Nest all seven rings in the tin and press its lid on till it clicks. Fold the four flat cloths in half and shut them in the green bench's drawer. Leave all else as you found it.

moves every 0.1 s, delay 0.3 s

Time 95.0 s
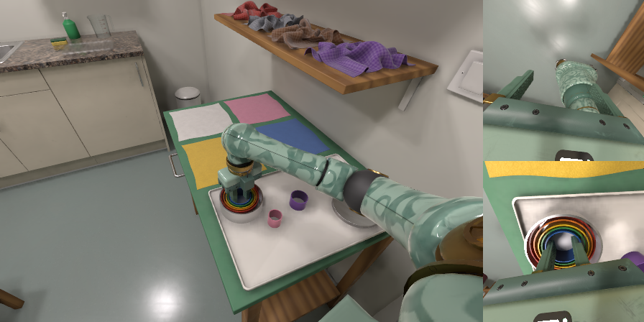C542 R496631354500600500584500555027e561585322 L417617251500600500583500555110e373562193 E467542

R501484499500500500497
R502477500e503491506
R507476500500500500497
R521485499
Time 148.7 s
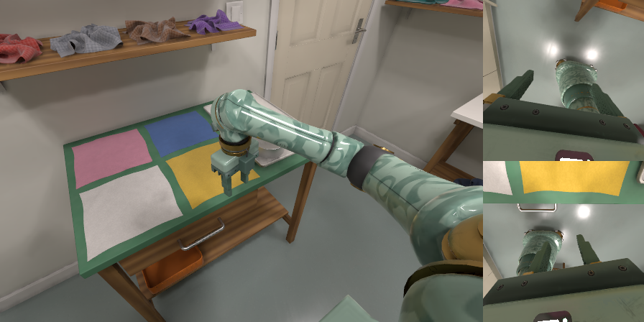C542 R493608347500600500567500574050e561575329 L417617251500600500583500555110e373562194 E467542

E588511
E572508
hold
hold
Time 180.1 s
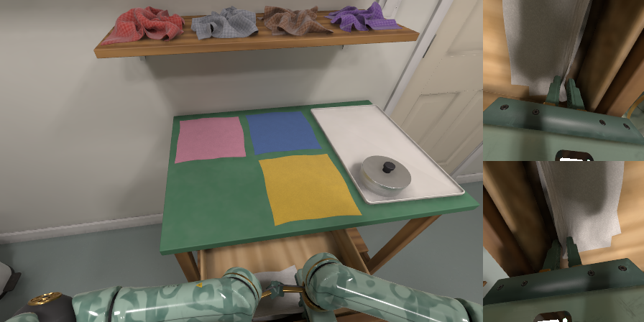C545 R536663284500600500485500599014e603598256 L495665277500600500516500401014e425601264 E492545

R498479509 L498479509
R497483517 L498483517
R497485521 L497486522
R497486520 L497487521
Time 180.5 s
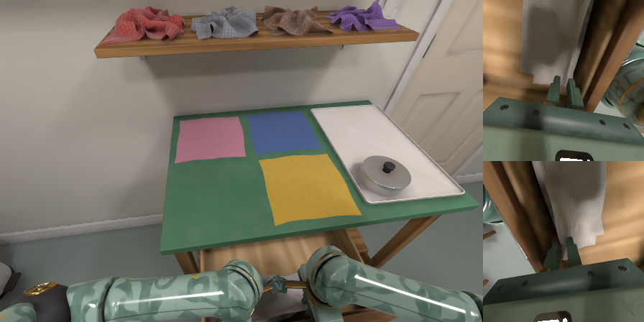C545 R536654284500600500485500599014e605596258 L494655277500600500516500401014e423598267 E492545

R498491512 L498491513e499496503
Le500500499
hold
hold
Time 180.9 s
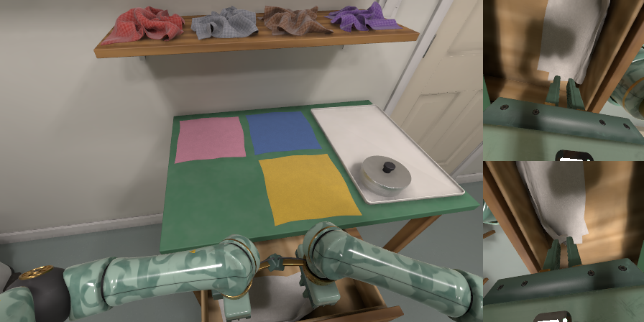C545 R535647292500600500485500599014e603595264 L493649286500600500516500401014e423594271 E492545

hold
hold
R502506508506499501494 L498506507506500501494
R503512517512499502486 L497511514512500502486
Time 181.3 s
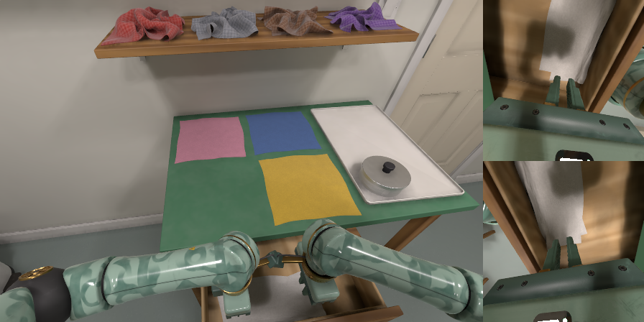C545 R535647293500600500485500599014e602595265 L493649286500600499516499401014e423594271 E492545

R504514520514500502500 L496513517514500502500
R504514519513500502500 L496513517513500501500
R504515517510500502500 L497515514510500501500
R504515513507500501500 L498515512507500501500
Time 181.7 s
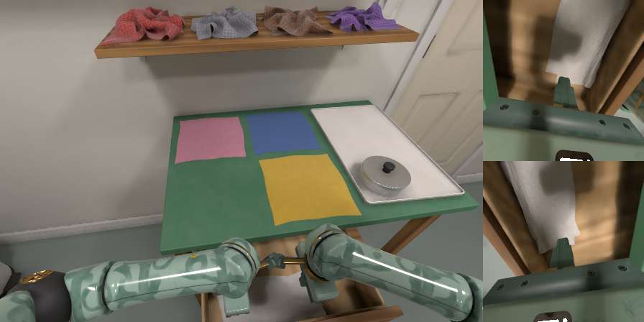C545 R536651297498599511484489598000e603595263 L492652290498599510516511402000e423595270 E492545

R503515511506500501500 L498516511505500501500
R502515511505500501500 L498515510505500500500
R503515511505500501500 L499515509505500500500
R503514510505500501500 L499514509504500501500
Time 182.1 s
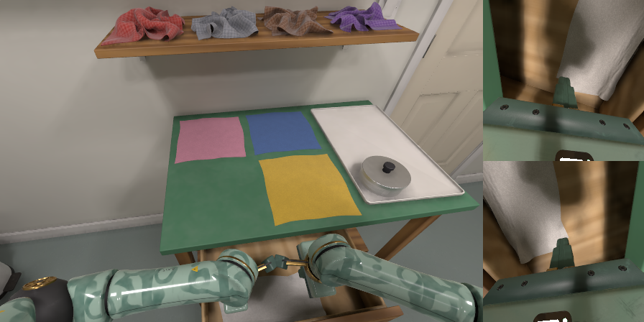C545 R537657304496597524485476596000e605596259 L491659297496597524515524404000e423597268 E492545

R502508506 L499508505
L499502502501500500500
hold
hold
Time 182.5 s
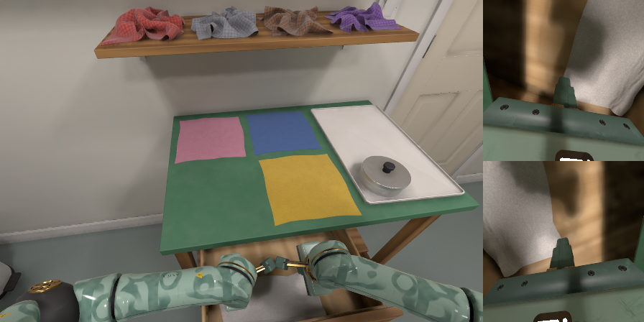C545 R538664309495595530485469594000e604597258 L490665301495595529515530406000e424598267 E492545

R500502500 L500502500
R500505500 L500505500
R500507500 L500507500
R500506500 L499507500
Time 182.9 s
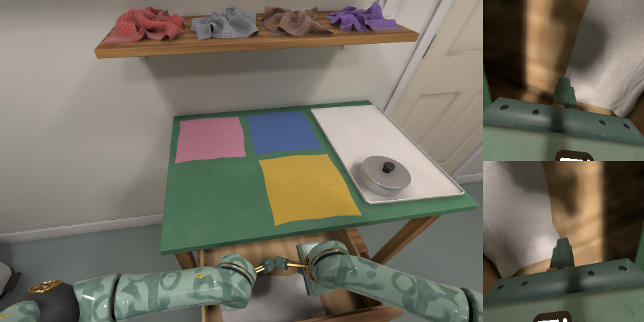C545 R538664309495595531485469594000e604597258 L490665301495595530515530406000e424598267 E492545

R500506500 L499506500
R499506500 L499506500
hold
R500503500 L499505500500500500500
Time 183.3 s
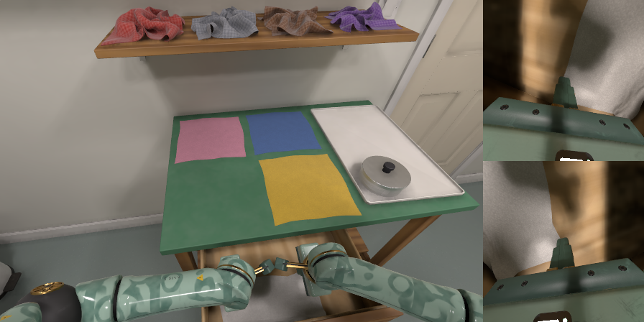C545 R538667309495595531485469594000e604597258 L490668301495595530515530406000e425598267 E492545

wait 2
R502503499 L498505499
R504503499 L497505497
R505503498 L496505496
R505503498 L495504495
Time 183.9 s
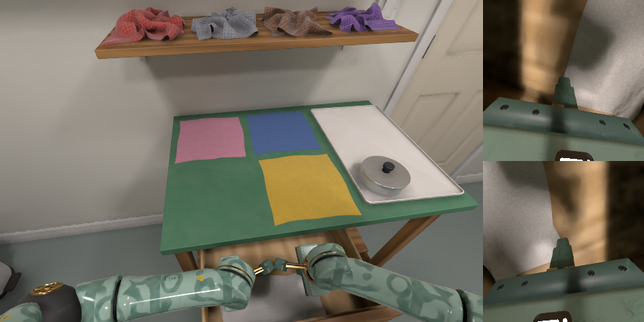C545 R538667310495595531485469594000e603598259 L490668301495595530515531406000e425599267 E492545

R505503497 L495504494
R505503497 L495504494
R505503497 L496504494
R506503498 L496504495
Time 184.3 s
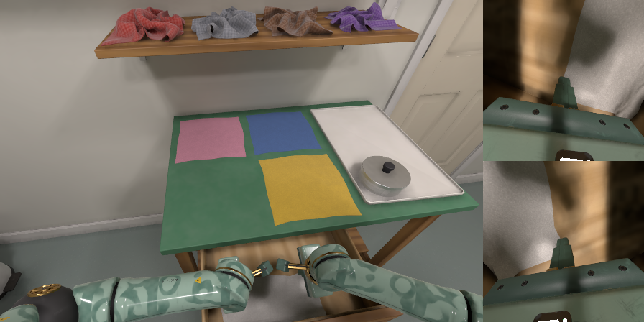C545 R539667309494595531485469594000e604597258 L489668301496595531515531406000e424599266 E492545

R506503498 L496504495
R505503498 L495504495
R504503498
hold
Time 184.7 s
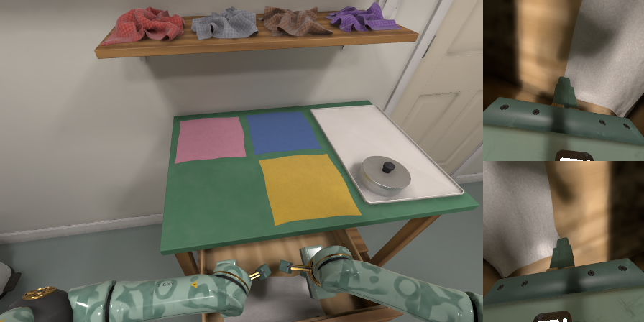C545 R541667308494595531485469594000e606596257 L488668299496595531515531406000e422599265 E492545

L499504498
hold
R502502499 L499503498
R502498499 L499499498
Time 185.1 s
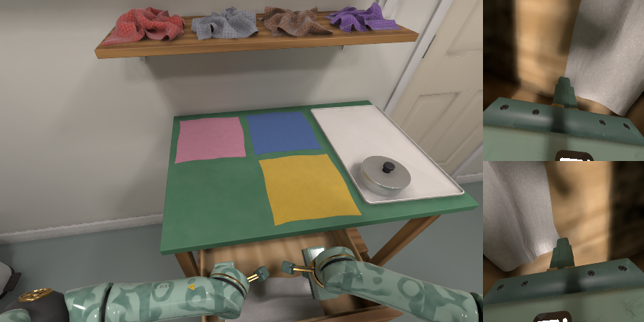C545 R542667308494595531485469594000e607595257 L487668298496595531515531406000e421599265 E492545

R501494499 L499495499
R500490500 L500491500
R499487499 L501487499
R496479494 L503479495
R492470489 L504470492e498497505
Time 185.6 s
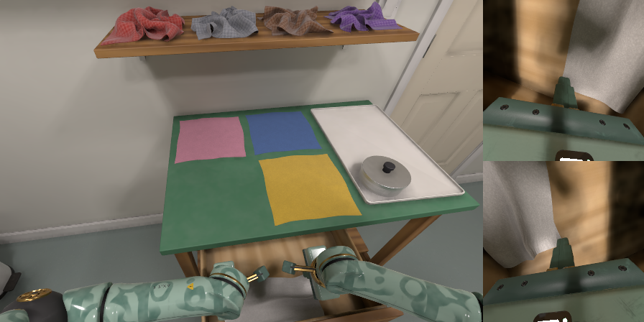C545 R542666307495595531485469594000e607595257 L487667297495595530515531406000e421599264 E492545

R490466485 L504466490e499496505
R490466485 L504466490e501497504
R490465485 L505465490
R491468486 L505468491
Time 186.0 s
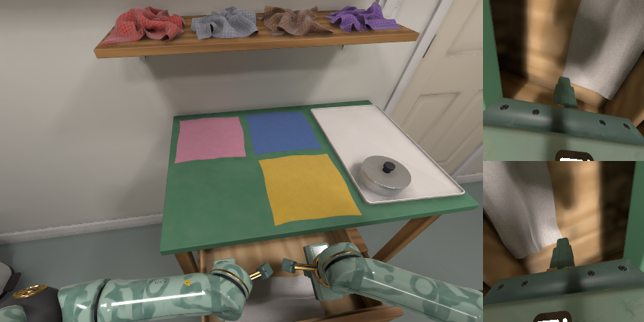C545 R540655304495595531485469594000e609593257 L488656295496595530515531406000e420598266 E492545

R494481492 L503481495
L501493498
hold
R500500500
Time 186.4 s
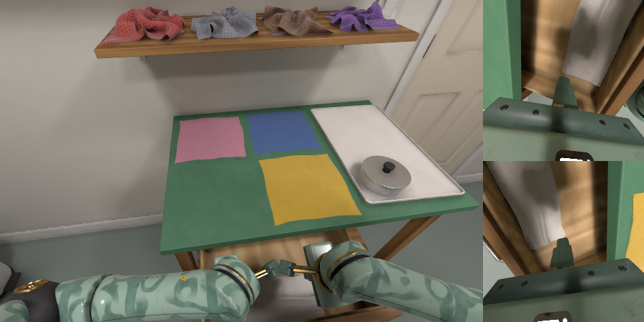C545 R536641298495595531485469594000e608594257 L490643291496595530515531406000e421597267 E492545

hold
hold
L500501499
hold
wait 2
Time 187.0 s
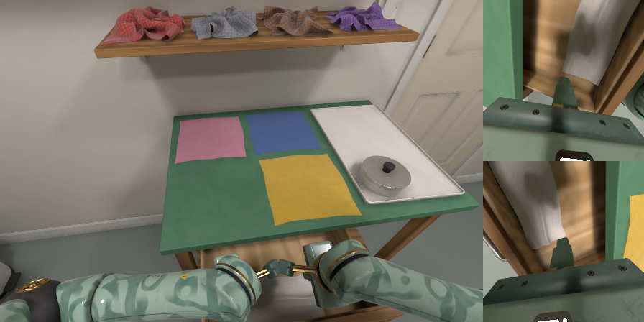C545 R536641298495595531485469594000e608594257 L490642291495595530515531406000e421597268 E492545

R494483511502500500500 L494481511502500500500
R488468523504500500500e484507518 L488463523504500501500
R485471527504500500500e480507520 L485467527504500501500
R485481526504500501500e481506519 L485480526504500500500
R486487524503500501500e483504517 L485487525504500500500
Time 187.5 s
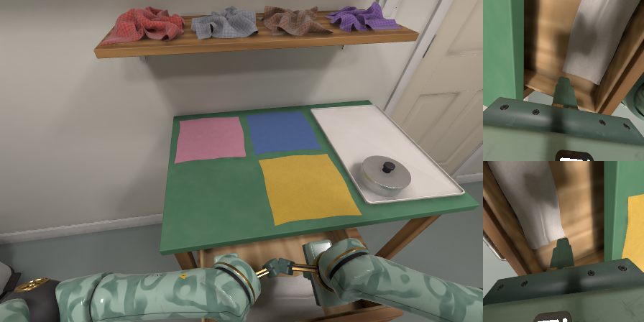C545 R535638300495595532485468593000e606594259 L489639292495595531515532406000e420596269 E492545

R486489526504500500500 L485488526504500501500
R483492533505500501500 L482491533505500501500
R481496539506500501500 L480496539506500501500
R480497541507500501500 L479498541506500501500
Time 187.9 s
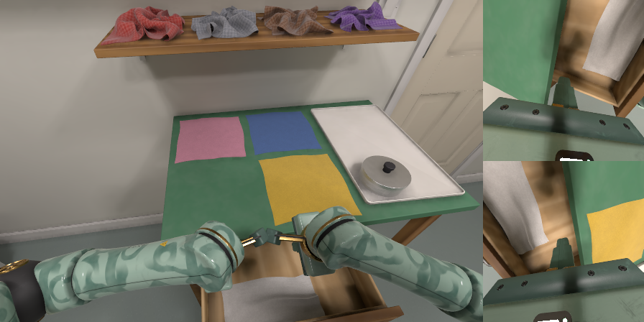C545 R529628311494593537486463592000e598597267 L483629304495593537515537408000e416590273 E492545

R479497542507500501500 L479497542507500501500
R480498542507500502500 L479497541507500501500
R480498543507500502500 L479497542507500501500
R480498543507500501500 L479498542507500501500
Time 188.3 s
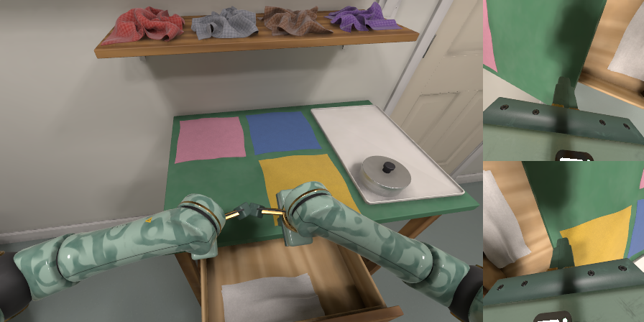C545 R521626327493590544486456588000e589598275 L475627319493590543514544411000e410586274 E492545

R480498541507500501500 L480498541507500501500
R482499539507500501500 L482499539507500501500
R485500537507500501500 L484500537506500501500
R486501537507499502500 L485501537506500501500
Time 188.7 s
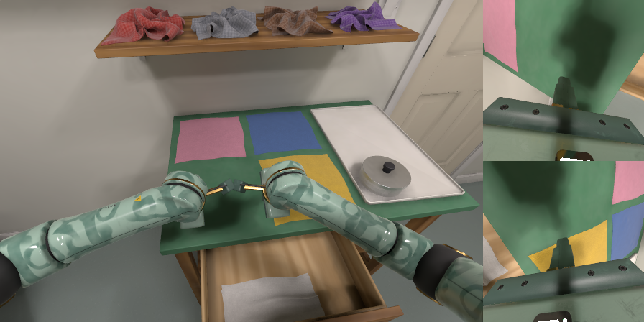C545 R512625345492585552487448584000e579596284 L465626337492585552513553416000e406582275 E492545

R485502537507499502500 L486502537506500500500
R485502537506500501500 L486502536506500500500
R486502536506500501500 L486501535506500501500
R486502536507500501500 L486501535506500501500e507492509
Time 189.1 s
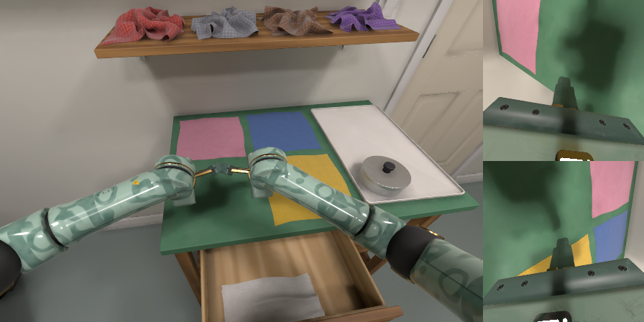C545 R505626362491580559487440579000e571593290 L458626354490580559512560421000e406579278 E492545

R486502537506500501500 L487502536506500501500e510492510
R489505536504500501500 L490507536505500500500e518494511
R493508537503500501500 L493511537
R495510537 L496514537
